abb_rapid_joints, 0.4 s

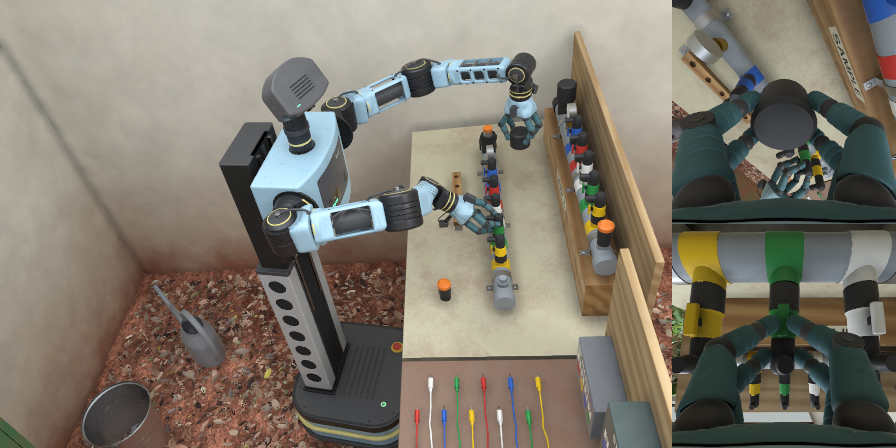R joints 95 -13 -123 88 -140 68 -154, 505 133 142, 77 13 -62, -16 99 0, 4, tips 19 -11 131, 19 10 131, -19 16 130, -19 -20 130. L joints 89 50 -78 66 -95 100 -10, 566 377 271, 0 0 -100, 91 -42 0, 40, tips 19 28 131, 19 -28 131, -19 -28 131, -19 28 131. Torso joints 731. Base. Camera 657 -1132 1380, -33 66 -67, 94 27 -20
T_ROB_R: MoveAbsJ [95.2,-12.7,-123.3,87.7,-140.1,67.8,-153.6], vmax, fine, tool0;
T_ROB_R: g_MoveTo 4.4;
T_ROB_R: Set_thumb [18.5,-10.8,130.5];
T_ROB_R: Set_index [18.6,9.8,130.8];
T_ROB_R: Set_middle [-18.6,16.1,130.5];
T_ROB_R: Set_ring [-18.6,-19.6,130.4];
T_ROB_L: MoveAbsJ [89.1,50.1,-77.9,66.2,-95.1,100.2,-9.6], vmax, fine, tool0;
T_ROB_L: g_MoveTo 39.7;
T_ROB_L: Set_thumb [19.0,27.7,130.5];
T_ROB_L: Set_index [18.6,-28.2,130.9];
T_ROB_L: Set_middle [-18.6,-27.9,130.8];
T_ROB_L: Set_ring [-18.6,27.8,130.5];
Set_torso [730.6];
Set_base [0.0,0.0,0.0];

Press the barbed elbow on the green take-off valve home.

T_ROB_R: MoveAbsJ [94.5,-12.4,-124.6,86.8,-141.6,65.1,-154.2], vmax, fine, tool0;
T_ROB_R: g_MoveTo 0.0;
T_ROB_R: Set_thumb [18.4,20.8,108.5];
T_ROB_R: Set_index [18.6,-33.2,91.8];
T_ROB_R: Set_middle [-18.6,-28.9,95.5];
T_ROB_R: Set_ring [-18.6,26.4,96.4];
T_ROB_L: MoveAbsJ [89.1,49.7,-77.9,65.4,-95.2,100.2,-9.9], vmax, fine, tool0;
T_ROB_L: g_MoveTo 24.7;
T_ROB_L: Set_thumb [18.4,13.4,127.3];
T_ROB_L: Set_index [20.6,-4.1,122.9];
T_ROB_L: Set_middle [-16.6,-3.9,122.8];
T_ROB_L: Set_ring [-16.6,3.7,122.5];
